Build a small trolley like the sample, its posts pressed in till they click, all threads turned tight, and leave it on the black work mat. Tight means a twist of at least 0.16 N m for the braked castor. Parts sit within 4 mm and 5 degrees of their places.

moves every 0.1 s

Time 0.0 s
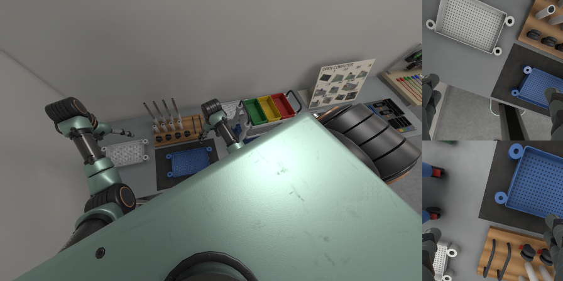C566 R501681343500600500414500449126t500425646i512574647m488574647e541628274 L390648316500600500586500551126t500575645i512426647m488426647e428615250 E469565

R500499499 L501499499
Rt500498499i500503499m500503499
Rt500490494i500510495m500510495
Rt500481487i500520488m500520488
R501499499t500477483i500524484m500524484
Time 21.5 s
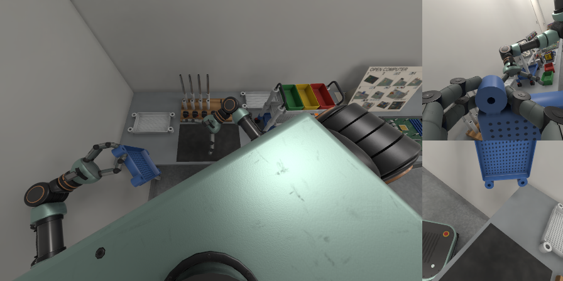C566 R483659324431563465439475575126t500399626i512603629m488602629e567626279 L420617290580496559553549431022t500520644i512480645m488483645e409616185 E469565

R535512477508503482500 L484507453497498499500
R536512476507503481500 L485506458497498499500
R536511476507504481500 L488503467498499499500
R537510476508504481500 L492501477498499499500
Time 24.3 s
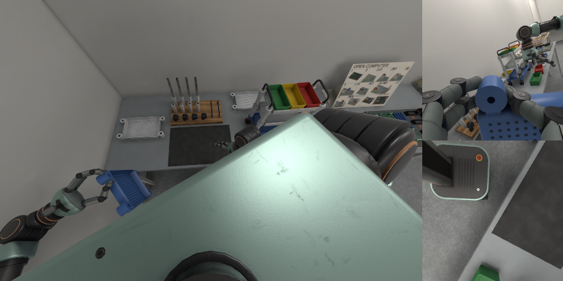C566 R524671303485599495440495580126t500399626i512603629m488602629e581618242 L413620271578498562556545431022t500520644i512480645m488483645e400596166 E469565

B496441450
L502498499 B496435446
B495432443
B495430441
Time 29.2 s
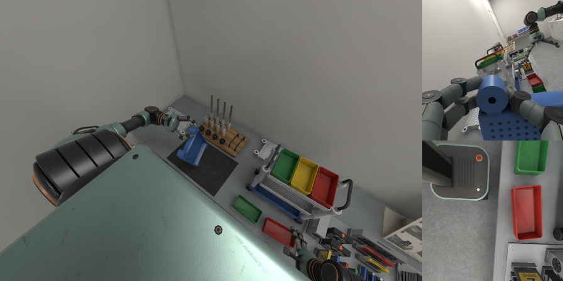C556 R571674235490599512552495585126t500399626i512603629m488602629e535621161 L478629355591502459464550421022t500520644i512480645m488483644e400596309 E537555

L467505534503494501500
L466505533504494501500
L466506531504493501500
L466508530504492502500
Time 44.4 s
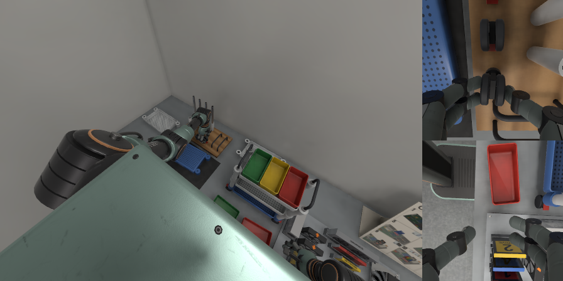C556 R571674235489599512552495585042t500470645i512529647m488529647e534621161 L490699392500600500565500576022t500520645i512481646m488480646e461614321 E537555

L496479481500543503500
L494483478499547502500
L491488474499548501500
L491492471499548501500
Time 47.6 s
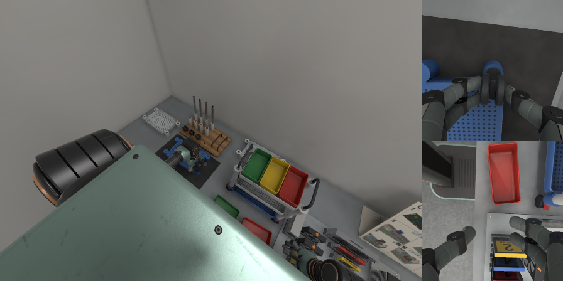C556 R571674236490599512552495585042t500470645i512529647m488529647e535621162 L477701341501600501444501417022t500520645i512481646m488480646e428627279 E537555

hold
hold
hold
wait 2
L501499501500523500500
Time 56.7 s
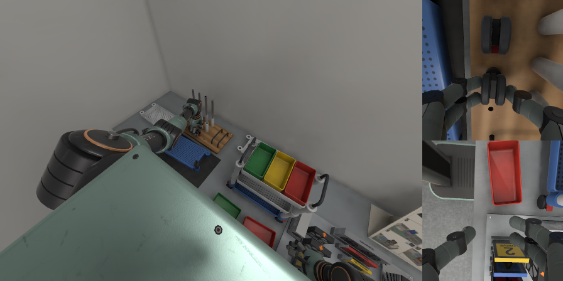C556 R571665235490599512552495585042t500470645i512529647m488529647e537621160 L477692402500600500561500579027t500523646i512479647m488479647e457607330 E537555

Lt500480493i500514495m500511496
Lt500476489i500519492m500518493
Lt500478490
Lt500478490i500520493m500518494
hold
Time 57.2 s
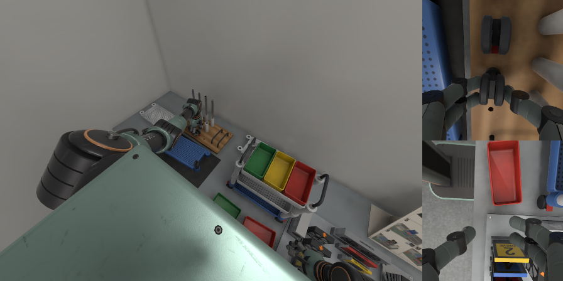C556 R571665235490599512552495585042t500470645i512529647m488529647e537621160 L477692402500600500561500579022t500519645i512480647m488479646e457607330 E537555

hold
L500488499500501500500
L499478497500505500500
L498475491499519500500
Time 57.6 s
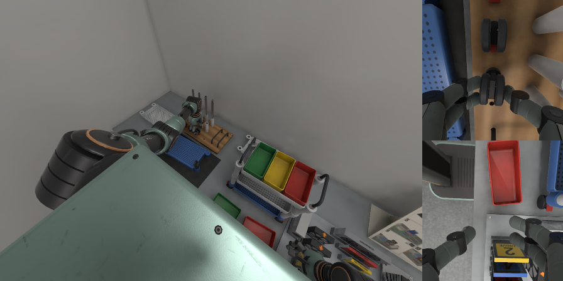C556 R571665235490599512552495585042t500470645i512529647m488529647e537621160 L476687402500600500565500576022t500519645i512480647m488479646e455608328 E537555

L498479483497534501500
L500483480496543501500
L504487481496547500500
L508491483497548499500
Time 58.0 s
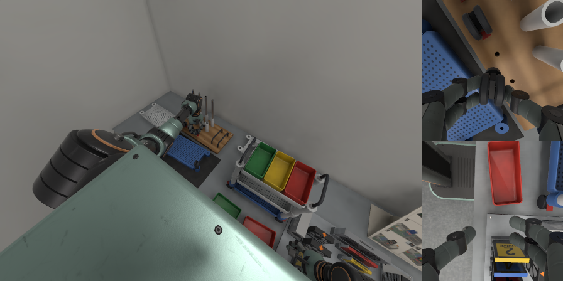C556 R571665235490599512552495585042t500470645i512529647m488529647e537621160 L477682396498600496594503533022t500519645i512480647m488479646e450612324 E537555

L512494483498549498500
L513496483498549498500
L514496483498549498500
L514496482499549498500
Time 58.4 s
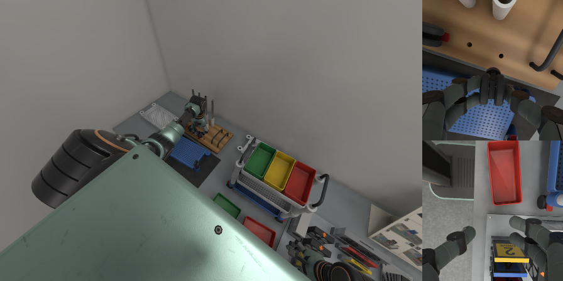C556 R571665235490599512552495585042t500470645i512529647m488529647e537621160 L483680388497600495590500456022t500519645i512480647m488479646e449615320 E537555

L514496482499548498500
L513496480499549498500
L513496479500549497500
L512497475500549497500
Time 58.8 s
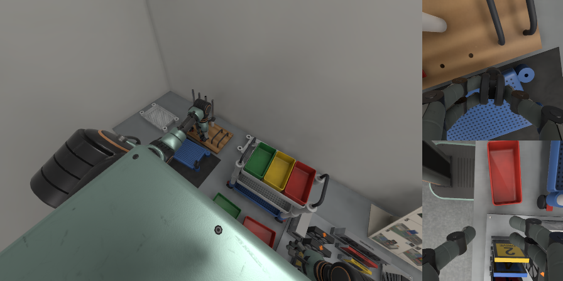C556 R571665235490599512552495585042t500470645i512529647m488529647e537621160 L488679380498600496542498409022t500519645i512480647m488479646e449619314 E537555

L510498474500549498500
L509500473501548498500
L508503473501548498500
L506506476501545498500
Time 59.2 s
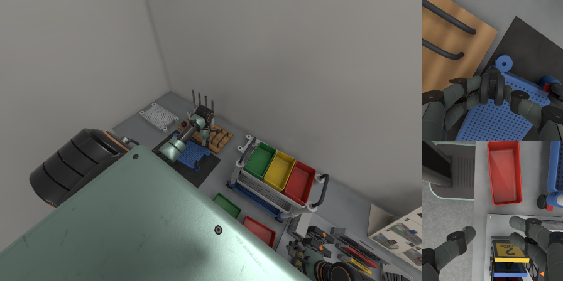C556 R571665235490599512552495585042t500470645i512529647m488529647e537621161 L492679370499600499475499403022t500519645i512480647m488479646e448624306 E537555

L505510480501540499500
L503514487500527499500
L501517493500515499500
L500512498500506500500
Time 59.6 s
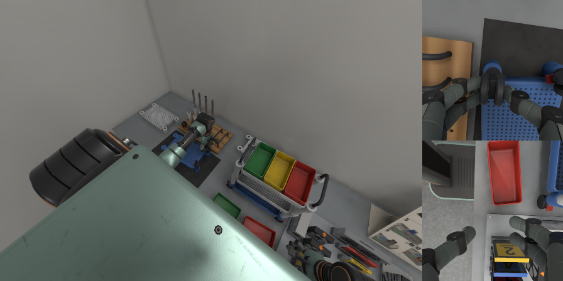C556 R571665235490599512552495585042t500470645i512529647m488529647e537621161 L493685365500600500445500417022t500519645i512480647m488479646e447626300 E537555

hold
hold
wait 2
L498500499501500499500
L498502500502500498500
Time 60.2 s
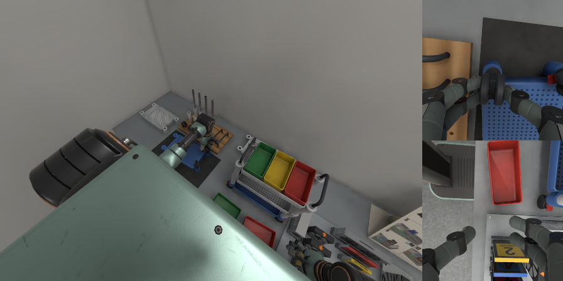C556 R571665235490599512552495585042t500470645i512529647m488529647e537621161 L493686365500600500443500418022t500519645i512480647m488479646e447626300 E537555

L498504500
L499504500
L499505499501500500500
L500505499
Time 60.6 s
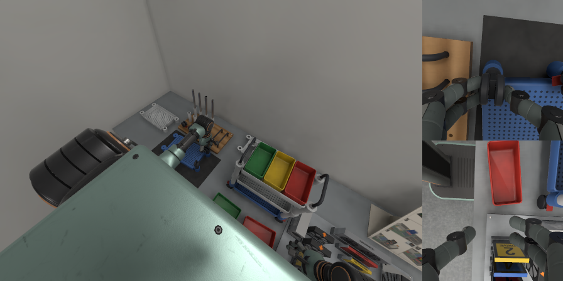C556 R571665235490599512552495585042t500470645i512529647m488529647e537621161 L493688365501600502443502418022t500519645i512480647m488479646e447627299 E537555

hold
L500499499
hold
hold
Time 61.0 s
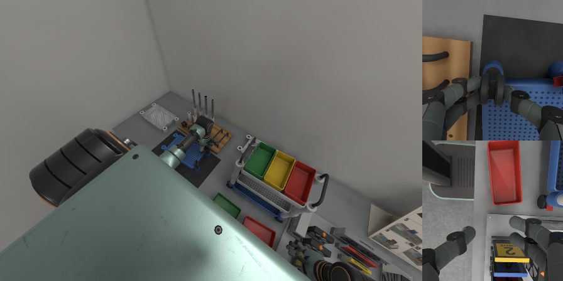C556 R571665235490599512552495585042t500470645i512529647m488529647e537621161 L493689366501600502443502418022t500519645i512480647m488479646e447627299 E537555

hold
hold
hold
L500499500500523500500
L502499502500546500500
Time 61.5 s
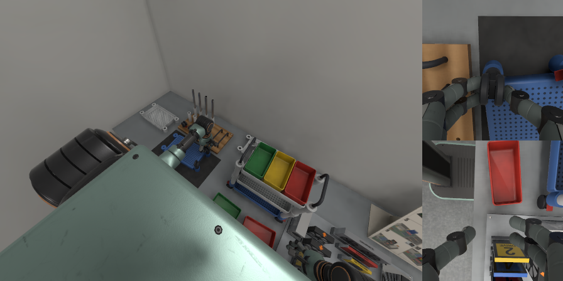C556 R571665235490599512552495585042t500470645i512529647m488529647e537621161 L493689366502600502428503431022t500519645i512480647m488480646e447627299 E537555

L503499502500558500500
L503499502500559500500
L504499501500559500500
L504499500500558500500
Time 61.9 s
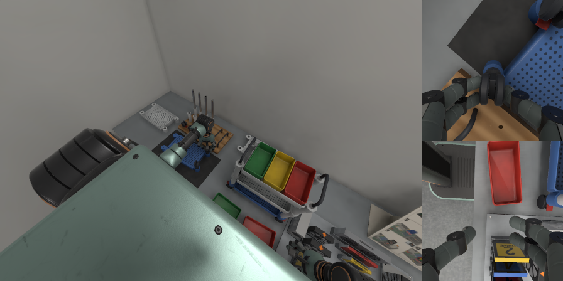C556 R571665235490599512552495585042t500470645i512529647m488529647e537621161 L494689367502600500400502506022t500519645i512480647m488480646e448626301 E537555

L503499500500542500500
L501499499501520500500
hold
L500499500500501500500
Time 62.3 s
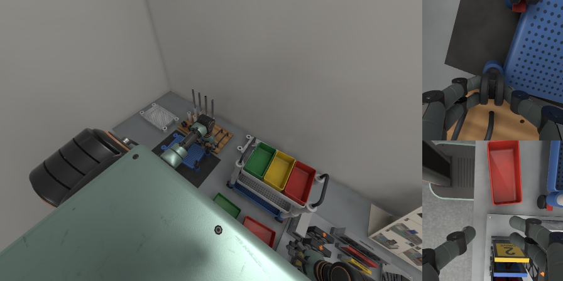C556 R571665235490599512552495585042t500470645i512529647m488529647e537621161 L495689367502600500406502533022t500519645i512480647m488480646e449626301 E537555

hold
hold
R502503505501500501500 Lt500481492i500519493m500517494
R505505512502499503500 L499496499t500491497i500509497m500508498
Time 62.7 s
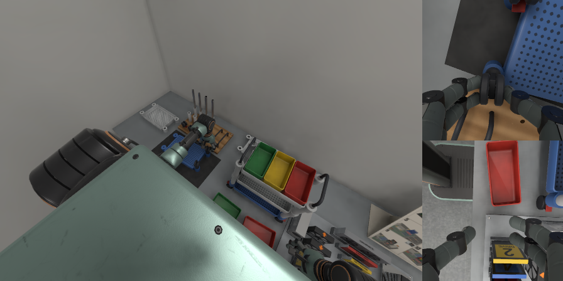C556 R572666237489598513552495585042t500470645i512529647m488529647e538621161 L495689367502600499406503533022t500519645i512480647m488480646e450626301 E537555

R504499520506499503500 L499487499t500501500i500499500m500499500
R503491525509499502500 L499477500500496500500
R500487527512500502500 L498475505500481500500t500501500i500498500m500498500
R500487525511500502500 L495479509499465501500t500501499i500497500m500497500
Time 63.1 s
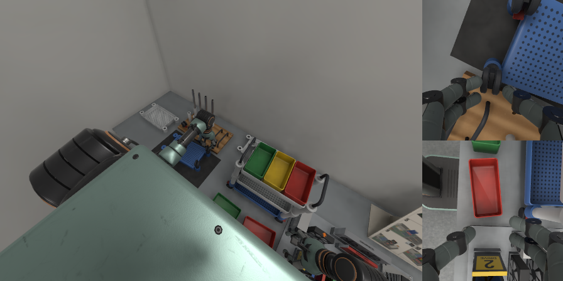C556 R572663247485596525552486584042t500470645i512529647m488529647e541624165 L494681368502600500401502517026t500521645i512479647m488478646e448625302 E537555

R500487519509500501500 L493484513499454501500t500507500i500493500m500493500
R500488513507500500500 L492488516499450501500t500507500m500495500
R499493506 L491490519499449501500m500496500
R499497501 L490491520499449501500t500503500
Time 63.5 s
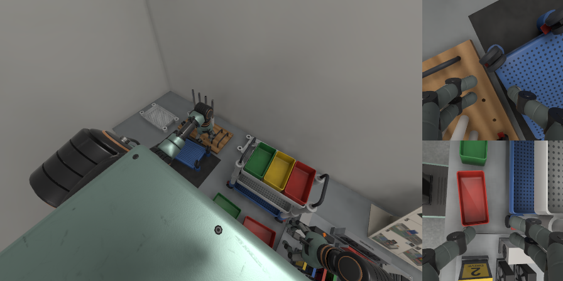C556 R572659252485593532552480583042t500470645i512529647m488529647e542625167 L491676375501600499414500450038t500528645i512472647m488473647e447623308 E537555

L489491520499449501500
L488492520500449501500
L487492520500448502500
L487492520500448501500
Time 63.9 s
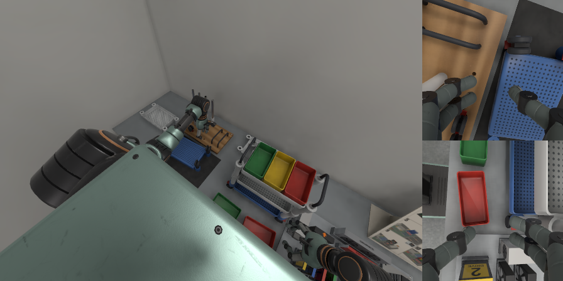C556 R572659252485593533552480583042t500470645i512529647m488529647e542625167 L486674384500600499468499405040t500529645i512472647m488472647e447619315 E537555

L486491520500448501500
L485491520500449501500
L485491519501450501500
L485491518501449501500
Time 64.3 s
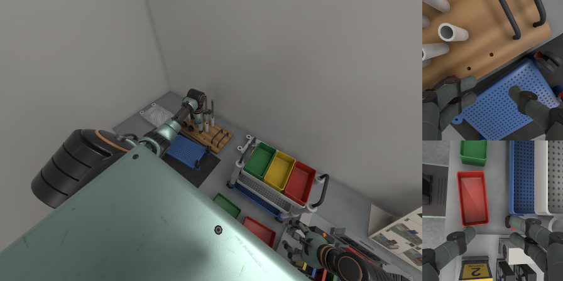C556 R572659252485593533552480583042t500470645i512529647m488529647e542625167 L480670392499600499538499408040t500529645i512472647m488472647e446614321 E537555

L485491518501449500500
L485490518500448500500
L484490517500448501500
L485490516501449501500
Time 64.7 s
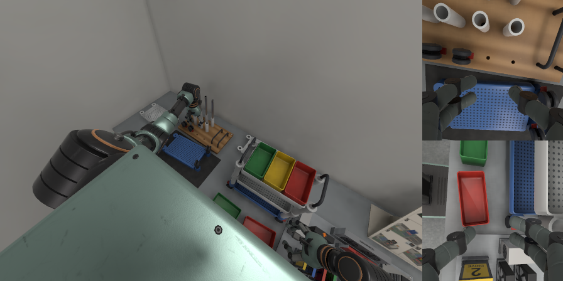C556 R572659252485593532552480583042t500470645i512529647m488529647e542625167 L474667400500600498590499457040t500529645i512472647m488472647e445609326 E537555

L484490516501449501500
L484489516501449500500
L484489515501449500500
L484489514501450500500
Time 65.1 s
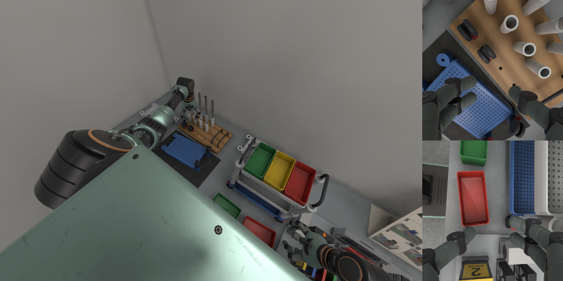C556 R572659252485593532552480583042t500470645i512529647m488529647e542625167 L468663407500600499596500527040t500529645i512472647m488472647e443605330 E537555

L485489512501452500500
L486490511500456500500
L489492509500464500500
L493494506500474500500
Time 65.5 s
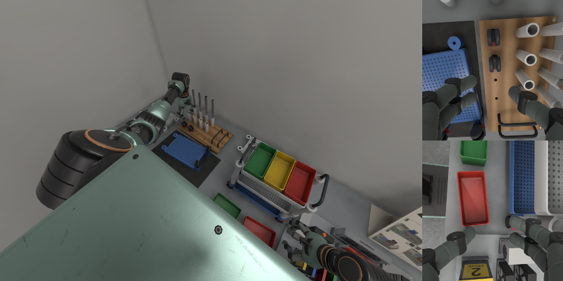C556 R572659252485593532552480583042t500470645i512529647m488529647e542625167 L463660411501600500566500575040t500529645i512472647m488472647e443600334 E537555

L496496502501487501500
hold
L500499498500500500500
hold
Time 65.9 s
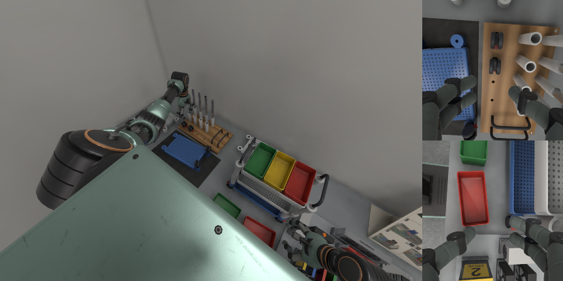C556 R572659252485593532552480583042t500470645i512529647m488529647e542625167 L462660412500600500561500580040t500529645i512472647m488472647e443600334 E537555

hold
R500500499
R500504499e500506501 L500504499e501505500
R500512499e500514501 L500512499e500513500
R500521499e500521501 L500520498e501521500
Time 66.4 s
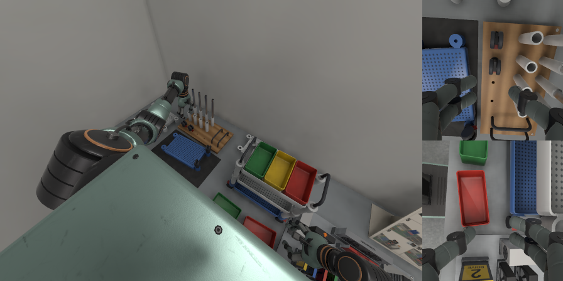C556 R572659252485593533552480583042t500470645i512529647m488529647e542625167 L462660412501600500561500579040t500529645i512472647m488472647e443600335 E537555

R500526499e499523500 L500524499e501523500
R500526499e499523500 L500526499e502524500
R500523498e500523500 L500523499e501523500
R500516498e503522501 L500514499e499521500
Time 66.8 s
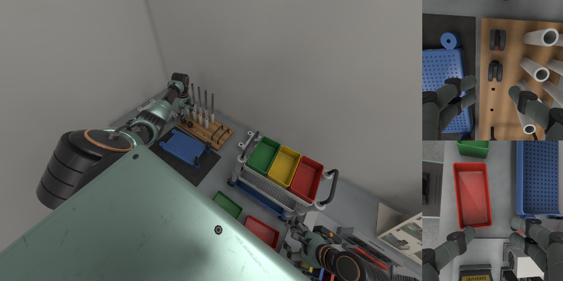C556 R572660252485593533552480583042t500470645i512529647m488529647e542625167 L462661412501600500561500579040t500529645i512472647m488472647e443600334 E537555

R500508498 L500506498
hold
hold
hold
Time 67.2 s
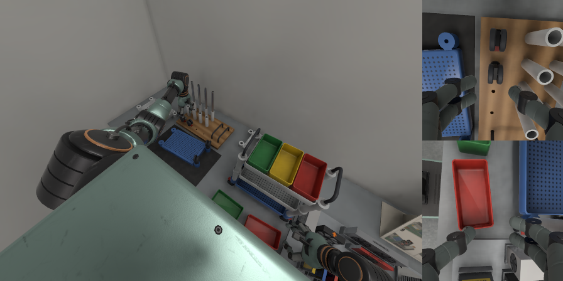C556 R572659252485593532552480583042t500470645i512529647m488529647e542625167 L462659412500600500561500579040t500529645i512472647m488472647e443600334 E537555

L500499499
L500500499
L502508500
L504517500
L505520500
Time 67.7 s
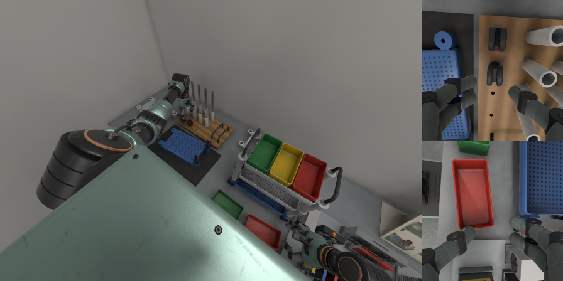C556 R572659252485593532552480583042t500470645i512529647m488529647e542625167 L462662412501600500561500579040t500529645i512472647m488472647e445600335 E537555

L504518500
L502510500501500501500
hold
hold
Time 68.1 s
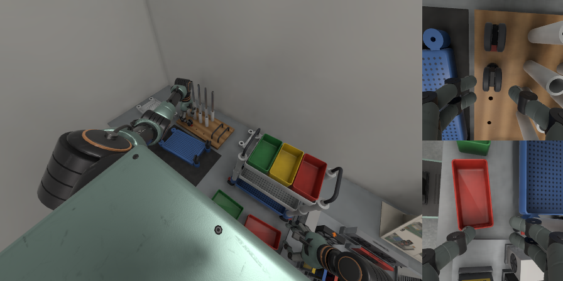C556 R572659252485593532552480583042t500470645i512529647m488529647e542625166 L464669412500600500561500579040t500529645i512472647m488472647e447600335 E537555

hold
L500508499500501500500
L500517499
L501521499
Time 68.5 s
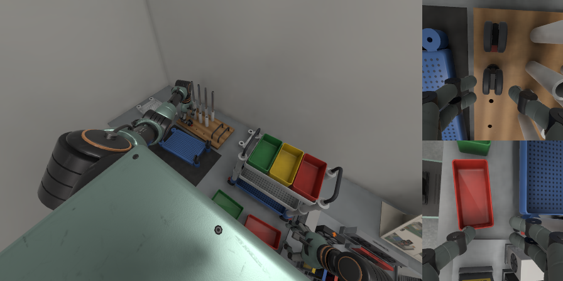C556 R572659252485593532552480583042t500470645i512529647m488529647e542625167 L464672412500600500562500579040t500529645i512472647m488472647e449600335 E537555

L500517499
L500510499
hold
L500499499
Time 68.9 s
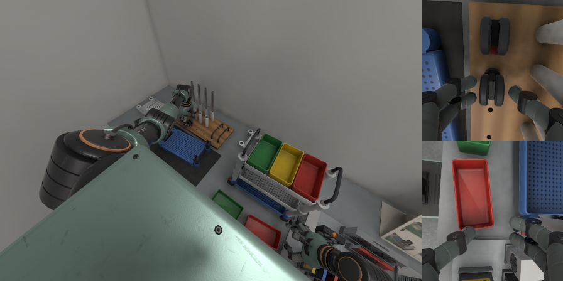C556 R572659252485593532552480583042t500470645i512529647m488529647e542625166 L464677413500600500562500579040t500529645i512472647m488472647e452599336 E537555

L500499498t500496500i500505499m500504500
Li500506499m500505500
Lt500496500i500506500m500505500
Lt500496500i500505500m500505500
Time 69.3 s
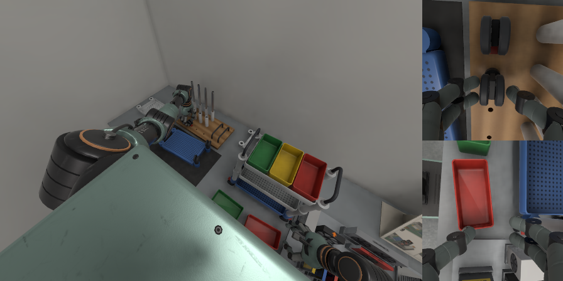C556 R572659252485593532552480583042t500470645i512529647m488529647e542625167 L464678412500600500562500579033t500526645i512476646m488475647e452599336 E537555

Lt500496500i500504500m500505500
Lt500496500i500505500m500505500
Lt500496500i500505500m500505500
Lt500496499i500503499m500503499
Lt500487495i500509496m500509496
Lt500479491i500516494m500516494
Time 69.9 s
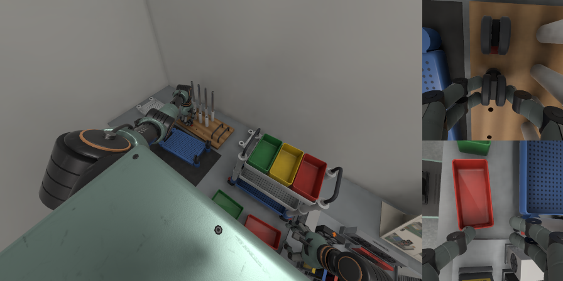C556 R572659252485593532552480583042t500470645i512529647m488529647e542625167 L464677412500600500562500579024t500522645i512481646m488480647e451599336 E537555

Lt500477490i500517493m500517493
Li500518494m500517494
hold
Lm500518494
Li500518493
